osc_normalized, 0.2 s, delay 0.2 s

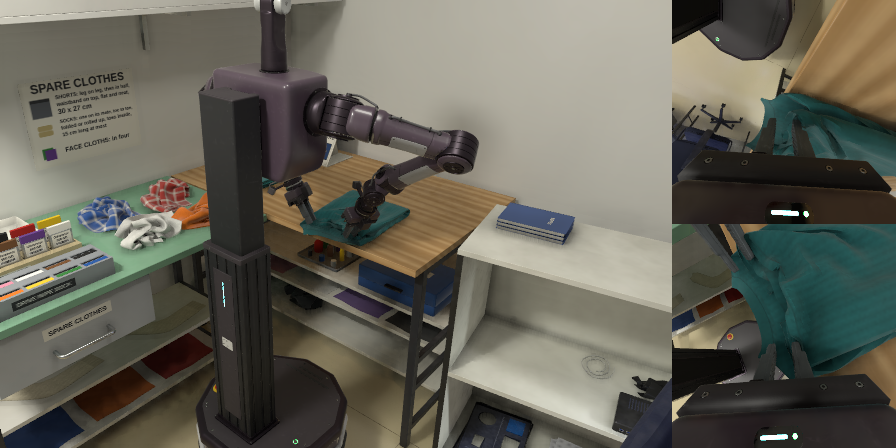R 292 -91 836, 10 49 -86, 94 -33 -8, 22. L 286 79 835, 10 -49 -86, 94 33 -8, 22. Base. Camera -1009 -1102 1661, 70 57 -43, 64 -77 2

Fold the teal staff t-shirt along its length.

[-0.074, -0.001, 0.008, 0.001, 0.015, -0.003, 0.54, -0.075, -0.001, 0.008, -0.001, 0.005, 0.001, 0.54, 0.000, 0.000, 0.000]
